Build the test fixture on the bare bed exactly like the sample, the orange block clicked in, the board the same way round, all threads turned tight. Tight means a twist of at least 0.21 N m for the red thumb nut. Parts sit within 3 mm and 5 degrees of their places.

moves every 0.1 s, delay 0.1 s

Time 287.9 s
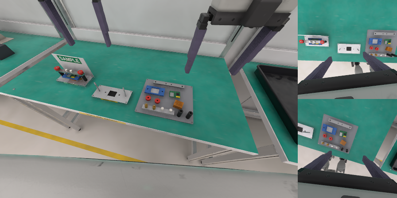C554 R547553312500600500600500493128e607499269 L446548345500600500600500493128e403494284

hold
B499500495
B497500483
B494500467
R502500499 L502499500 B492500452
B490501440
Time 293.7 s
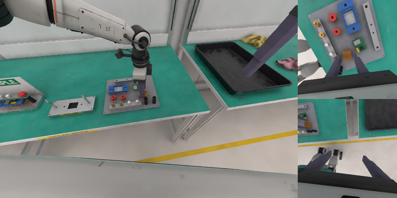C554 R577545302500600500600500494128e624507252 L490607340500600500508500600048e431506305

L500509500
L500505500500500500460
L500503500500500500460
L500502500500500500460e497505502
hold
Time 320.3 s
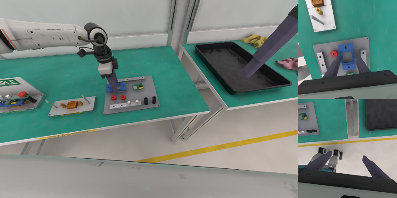C554 R577546302500600500600500494128e624508252 L450606349500600500484500599055e396523298

L462474481
L460477479
L459481478
L457484478
L456488477
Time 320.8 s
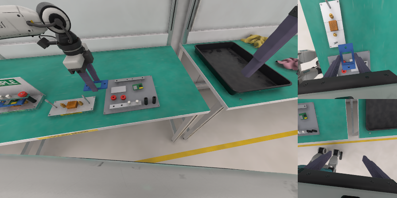C554 R577545302500600500600500494128e624508252 L430592338501600501484499599055e379519283

L456493477
L456500478
L460511479
L465520482
L476526487
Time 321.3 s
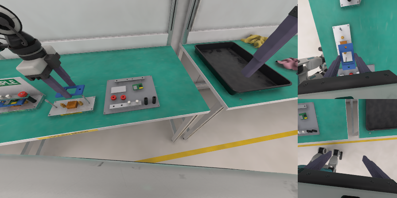C554 R577545302500600500600500494128e624508252 L407591326501600501484500599055e365526263

L487528493
L495523498
L499515500
L500507500
hold
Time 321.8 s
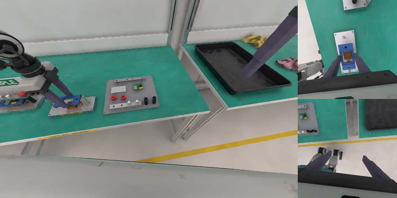C554 R577545302500600500600500494128e624508252 L400603323500600500484500599055e363531257

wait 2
L500500500
L500501500
L500503500
L500504500
L500505500
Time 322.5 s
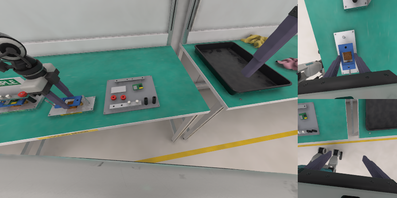C554 R577545302500600500600500494128e624508252 L399605323500600500484500599055e363531257

L500505500
L500504500
L500504500
L500504500
hold
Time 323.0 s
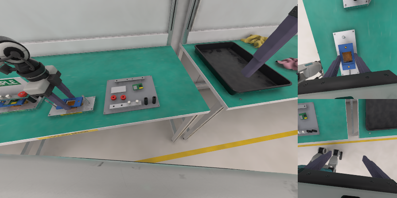C554 R577545302500600500600500494128e624508252 L399607323500600500484500599055e363532257

hold
L500500500500500500510
L500500500500500500509
hold
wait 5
L501498500
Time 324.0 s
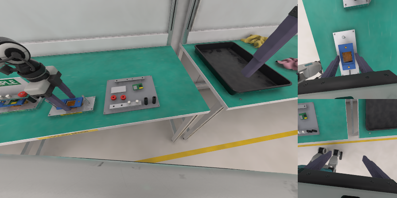C554 R577545302500600500600500494128e624508252 L399607323500600500484500599064e363532257

L502490501e500494499
L504481502500500500494
L514472506500499500500
L527469511
L539474516500499500500
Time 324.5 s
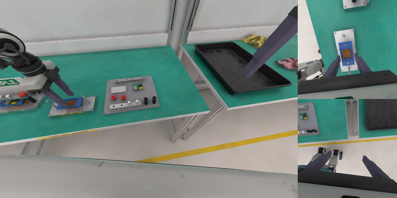C554 R577545302500600500600500494128e624508252 L402600324500600500483500599058e364529259

L547484519
L551493520500498500500e527480541
L552498521e530483540
L552502521e534486539
L552505521500499499500
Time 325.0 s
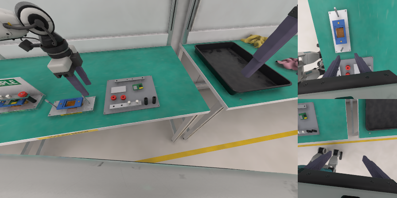C554 R577545302500600500600500494128e624508252 L427592334500600500481500598058e376519279

L551508521500498499500
L551510521
L550512520501499500500
L550513520501499500500
L549515520501498499500
